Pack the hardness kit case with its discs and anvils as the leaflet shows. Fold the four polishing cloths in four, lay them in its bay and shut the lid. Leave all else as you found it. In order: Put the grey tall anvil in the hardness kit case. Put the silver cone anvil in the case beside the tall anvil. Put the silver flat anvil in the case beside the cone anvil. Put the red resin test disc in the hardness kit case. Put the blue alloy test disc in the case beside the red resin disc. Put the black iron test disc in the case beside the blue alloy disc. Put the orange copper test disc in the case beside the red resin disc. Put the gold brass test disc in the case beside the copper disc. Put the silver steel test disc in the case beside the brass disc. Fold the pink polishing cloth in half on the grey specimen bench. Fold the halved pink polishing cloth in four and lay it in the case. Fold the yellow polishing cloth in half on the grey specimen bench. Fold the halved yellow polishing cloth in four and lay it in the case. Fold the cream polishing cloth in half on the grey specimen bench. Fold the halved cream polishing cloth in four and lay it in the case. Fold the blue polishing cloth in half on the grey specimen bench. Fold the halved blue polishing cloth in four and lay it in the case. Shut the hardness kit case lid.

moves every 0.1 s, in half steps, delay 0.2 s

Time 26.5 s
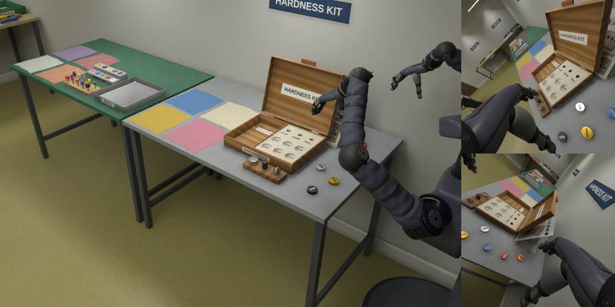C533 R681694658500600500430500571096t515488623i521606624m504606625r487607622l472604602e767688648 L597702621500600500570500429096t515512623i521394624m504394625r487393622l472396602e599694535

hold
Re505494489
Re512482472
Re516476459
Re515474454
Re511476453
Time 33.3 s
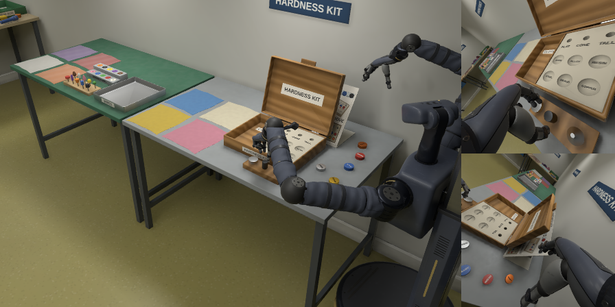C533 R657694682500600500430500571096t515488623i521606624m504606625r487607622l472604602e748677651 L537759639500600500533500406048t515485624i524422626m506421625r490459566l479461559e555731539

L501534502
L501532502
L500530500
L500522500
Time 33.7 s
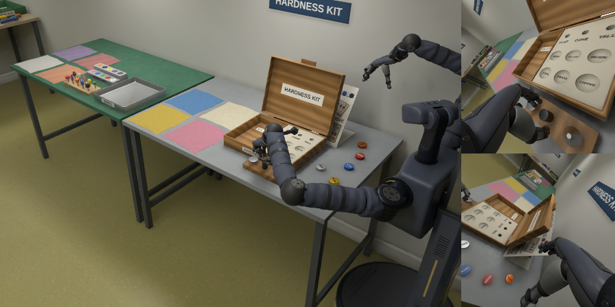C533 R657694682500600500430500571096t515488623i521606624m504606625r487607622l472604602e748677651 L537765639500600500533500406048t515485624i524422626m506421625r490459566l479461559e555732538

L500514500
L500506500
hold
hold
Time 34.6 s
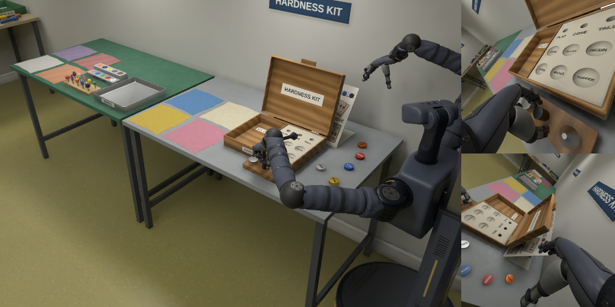C533 R657694682500600500430500571096t515488623i521606624m504606625r487607622l472604602e748677651 L537770639500600500533500406042t515482625i524426626m506425625r490459566l479461559e554734538

Lt500496500i500506500m500505500
Lt500496500i500506500m500505500
Lt500495500i500506500m500505500
Lt499495500i500502500m500505500
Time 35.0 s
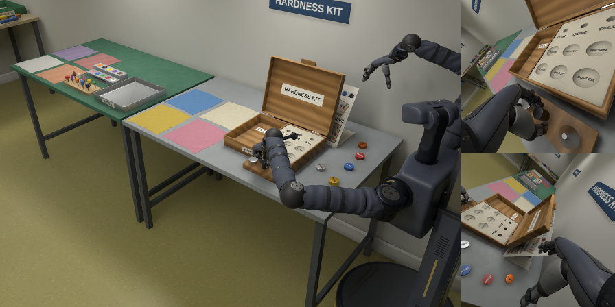C533 R657694682500600500430500571096t515488623i521606624m504606625r487607622l472604602e748677651 L537770639500600500533500406030t515477625i524433626m506431625r490459566l479461559e554734538

Lt499495500m500505500
Lt500498499i500504499m500501499
Lt501490498i499509498m500504498r500500499
Lt502482494i498512496m500508496r500500497l501500497
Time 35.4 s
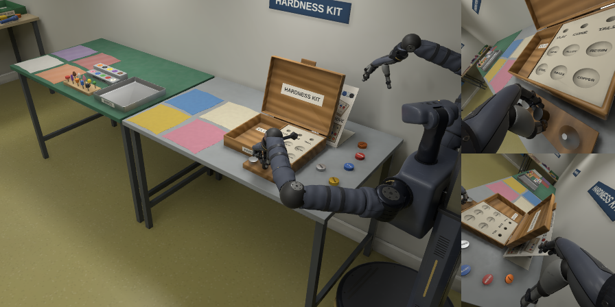C533 R657694682500600500430500571096t515488623i521606624m504606625r487607622l472604602e748677651 L537770639500600500533500406022t515473625i524436626m506436626r490459566l479461559e554734538

Lt502477492i497513495m499511495
Lt502484495i498510497m499507497r500500497
Lr500500497l501499498
Ll501499498
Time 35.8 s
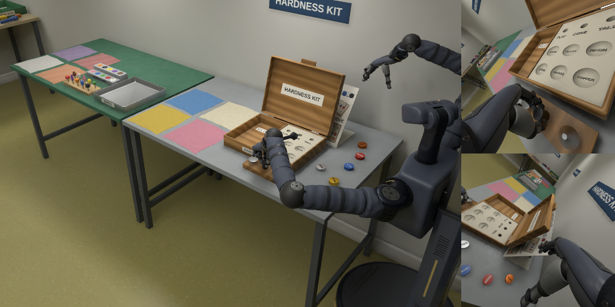C533 R657694682500600500430500571096t515488623i521606624m504606625r487607622l472604602e748677651 L537771639500600500533500406019t515471624i524437626m506437625r490460563l479461557e554734538

Lr500500497l500500498
Ll500500498
L500498500t501484495i498511496m500508497r500499497l500500498
L500488500l500499498
L501474498t501483495
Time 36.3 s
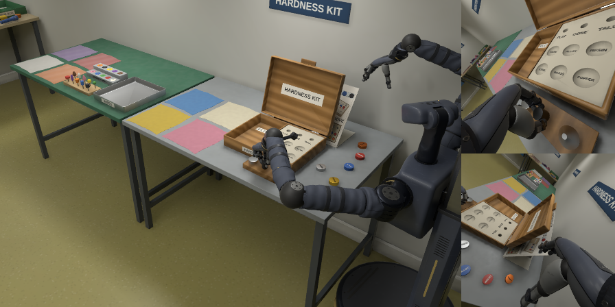C533 R657694682500600500430500571096t515488623i521606624m504606625r487607622l472604602e748677651 L537770639500600500533500406019t515471624i524437626m505436625r490460559l479460554e554734538

L501454498t502481494i498512496r499499498l500499499
L502438501t502480493m500509496l500499499
L509430507t503478493i498513496r500499499
L519430514r500499499
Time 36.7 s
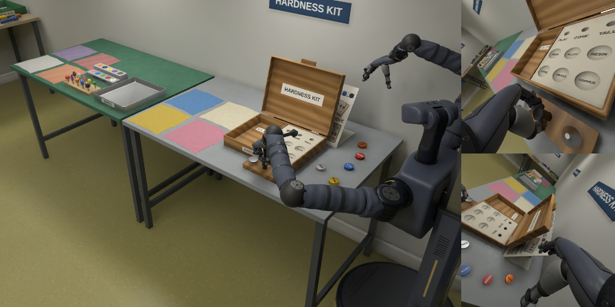C533 R657694682500600500430500571096t515488623i521606624m504606625r487607622l472604602e748677651 L537766639500600500533500406019t515471624i524438625m505437625r490459557l479459552e555733538

L534446526e508466529
L549466539e509470536
L557484548e507480540
L559494548e508482544
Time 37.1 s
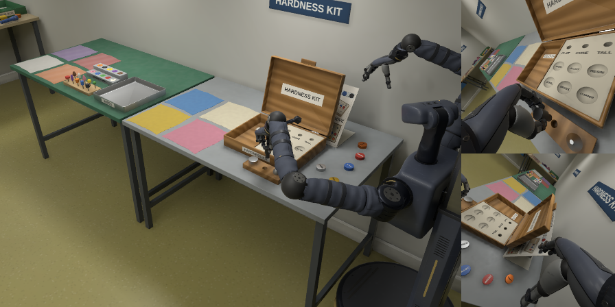C533 R657694682500600500430500571096t515488623i521606624m504606625r487607622l472604602e748677650 L541752642500600500533500406018t515471624i525438626m506437625r490458556l478459551e556726543

L559498548
L559500548
L561500549
L561500549
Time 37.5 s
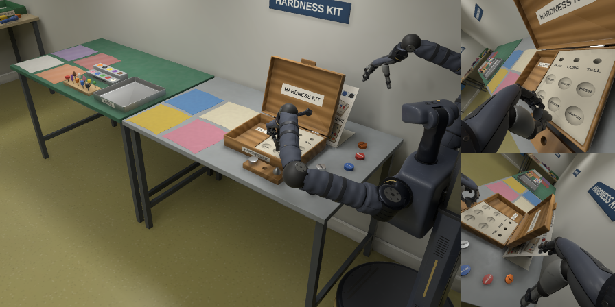C533 R657694682500600500430500571096t515488623i521606624m504606625r487607622l472604602e748677651 L553750653500600500533500406018t515471624i525438626m506437625r490457556l478459551e558722552

L561498549
L559498548e521482550
L560498546e524480548
L560498546e525486551
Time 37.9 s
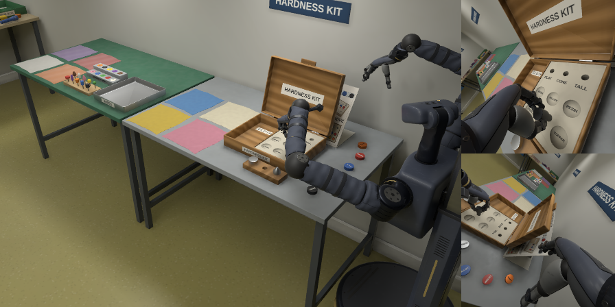C533 R657694682500600500430500571096t515488623i521606624m504606625r487607622l472604602e748677651 L566750664500600500533500406018t515471624i525438626m506437625r490457556l478459551e560720563

L561498549e528490554
L561498549e531490552
L559498548e533490553
L558498546e535490552
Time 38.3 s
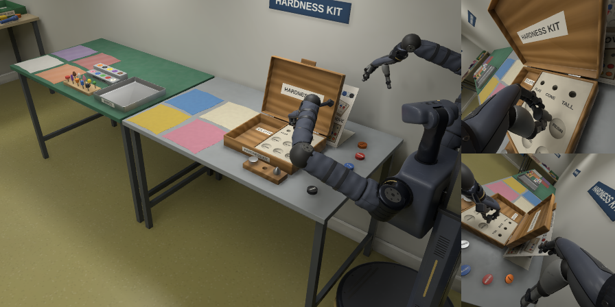C533 R657694682500600500430500571096t515488623i521606624m504606625r487607622l472604602e748677650 L579750674500600500533500406018t515471624i525438626m506437625r490457556l478459551e566717575

L552508542e531496544
L542518535
L527522522i497514495r500499500
L514522510
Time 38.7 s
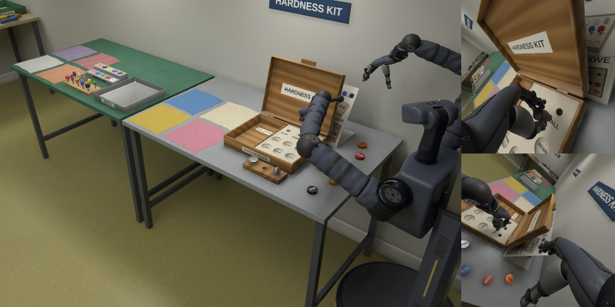C533 R657694682500600500430500571096t515488623i521606624m504606625r487607622l472604602e748677651 L592751685500600500533500406018t515471624i525438626m506437625r490457556l478459551e573715586

L505512504
L502504501
hold
hold
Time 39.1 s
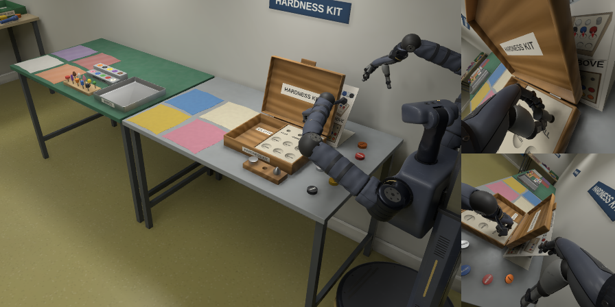C533 R657694682500600500430500571096t515488623i521606624m504606625r487607622l472604602e748677651 L596755688500600500533500406018t515471624i525438626m506437625r490457556l478459551e575717590

L498500499
L498504499
L498508499
L499510498
L499512498
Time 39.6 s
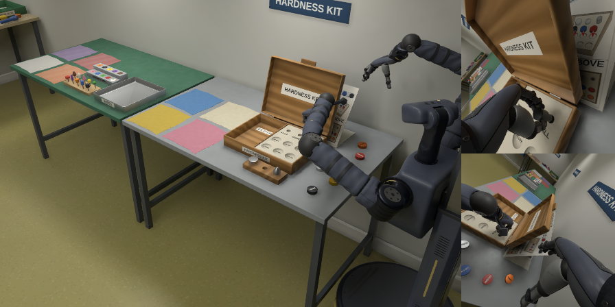C533 R657694682500600500430500571096t515488623i521606624m504606625r487607622l472604602e748677651 L595756688500600500533500406018t515471624i525438626m506437625r490457556l478459551e575717590

L500514500
L502516501
L500516500
L500514500
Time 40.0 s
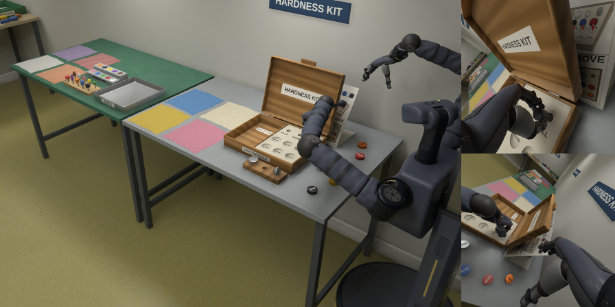C533 R657694682500600500430500571096t515488623i521606624m504606625r487607622l472604602e748677651 L595759688500600500533500406018t515471624i525438626m506437625r490457556l478459551e574719589

L500512500
L500508500
L501504498
L501502498
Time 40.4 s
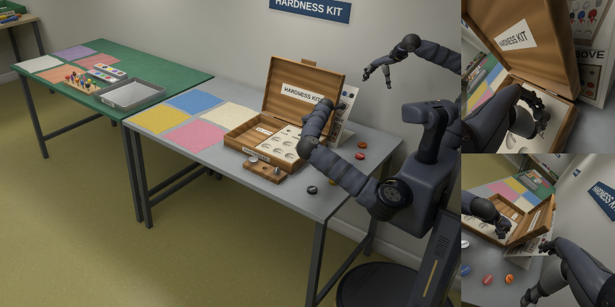C533 R657694682500600500430500571096t515488623i521606624m504606625r487607622l472604602e748677651 L595762688500600500533500406018t515471624i525438626m506437625r490457556l478459551e574720590

hold
hold
hold
Lt502489497i498507498m500504499
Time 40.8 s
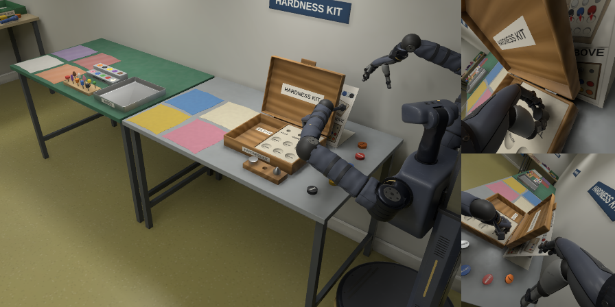C533 R657694682500600500430500571096t515488623i521606624m504606625r487607622l472604602e748677651 L595763688500600500533500406018t515471624i525438626m506437625r490457556l478459551e573721590

Lt501500500i500501500m500501500
Lt500501500i500499500m500499500
Lt500502500i500497500m500497500
Lt500503500i500496500m500496500
L500500500t500507500i500490500m500492500r500501502l500501501
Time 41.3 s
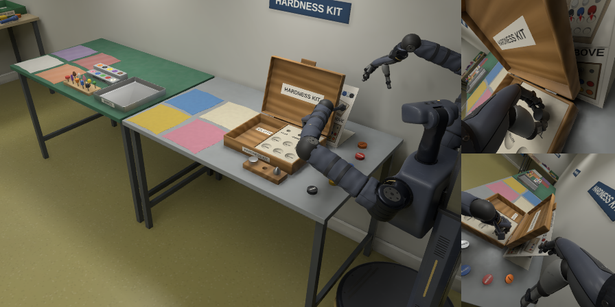C533 R657694682500600500430500571096t515488623i521606624m504606625r487607622l472604602e748677651 L595763688500600500533500406022t516473625i525437626m506436625r490457556l478459551e573721590

Lt500515500i500484499m500485500r500500504l501503503
Lt500511500i499487499r500501505l500502505
Lm501492500r500501503l500501503
Lr500503504l500500502
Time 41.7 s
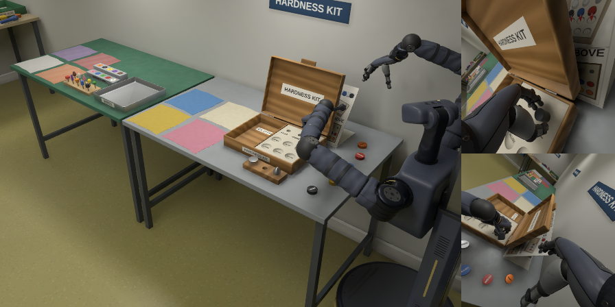C533 R657694682500600500430500571096t515488623i521606624m504606625r487607622l472604602e748677651 L595763688500600500533500406046t515484625i525423626m506423625r490457559l479461553e573721590

Lr500502504l501500502
hold
Lr500500502l500500502
Lr500500502l500500502
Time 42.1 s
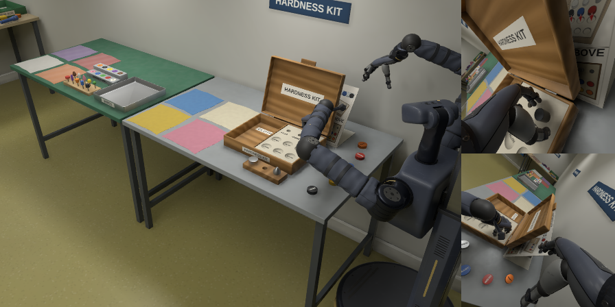C533 R657694682500600500430500571096t515488623i521606624m504606625r487607622l472604602e748677651 L595763688500600500533500406054t515487624i524419625m506419625r490460563l478461556e573721590

hold
Ll500500501
hold
L500492500
L500480500
L499462498e507478496
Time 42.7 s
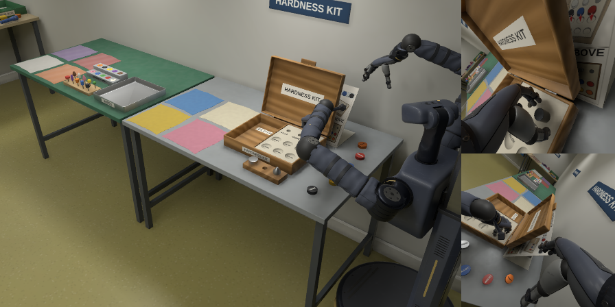C533 R657694682500600500430500571096t515488623i521606624m504606625r487607622l472604602e748677651 L595763688500600500533500406054t515488624i524419625m507419625r490460566l478461559e573721590

L494444492
L482446476
L464466452
L450486436
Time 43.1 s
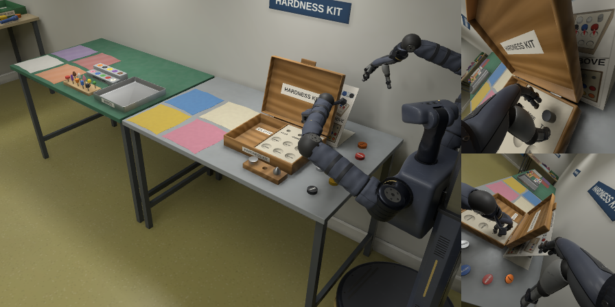C533 R658694682500600500430500571096t515488623i521606624m504606625r487607622l472604602e748677651 L594754687500600500533500406054t515488624i524419625m507419625r490460566l478461559e574717589

L446496428e458502428
L446502428e461504424
L447502431e465508426
L447502431
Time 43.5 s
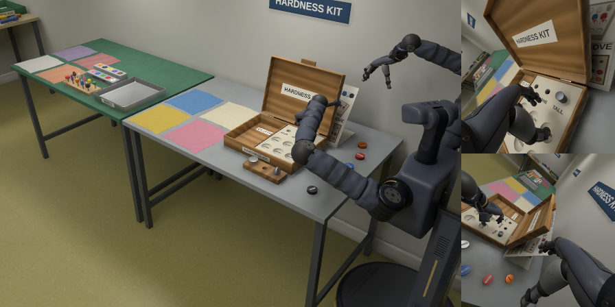C533 R657694682500600500430500571096t515488623i521606624m504606625r487607622l472604602e748677651 L584751673500600500533500406054t515488624i524419625m507419625r490460566l478461559e567716576

L447504431
L447504431
L448502429
L446502428e486514425
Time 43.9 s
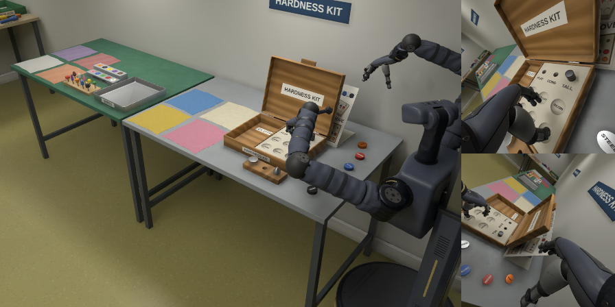C533 R657694682500600500430500571096t515488623i521606624m504606625r487607622l472604602e748677651 L572752657500600500533500406054t515488624i524419625m507419625r490460566l478461559e560719560

L445502430e490514426
L447502431e493518429
L449508431e496522432
L452520441
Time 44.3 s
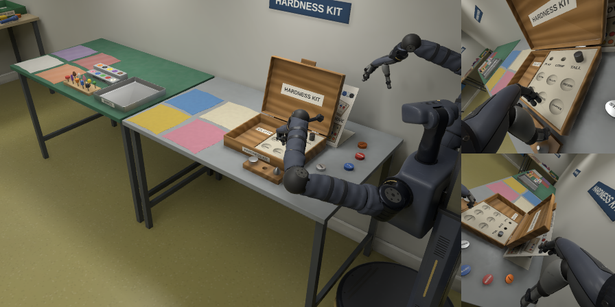C533 R657694682500600500430500571096t515488623i521606624m504606625r487607622l472604602e748677651 L561752642500600500533500406054t515488624i524419625m507419625r490460566l478461559e557723543

L461538456
L473546471
L482538482
L492524491
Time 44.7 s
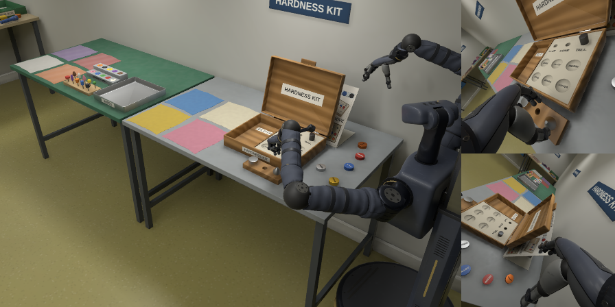C533 R657694682500600500430500571096t515488623i521606624m504606625r487607622l472604602e748677650 L551758630500600500533500406054t515488624i524419625m507419625r490460566l478461559e556729530

hold
L500502500
hold
hold
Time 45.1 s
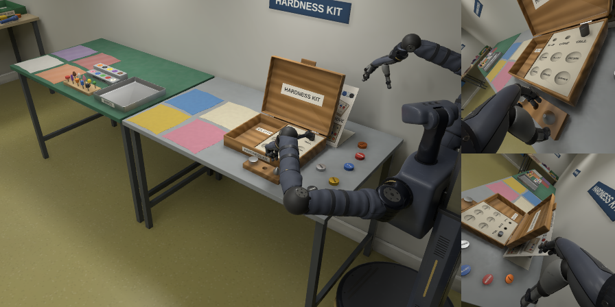C533 R657694682500600500430500571096t515488623i521606624m504606625r487607622l472604602e748677650 L550763628500600500533500406054t515488624i524419625m507419625r490460566l478461559e556732527

L500504500
L500512500
L500522500
L498530499
L500534500
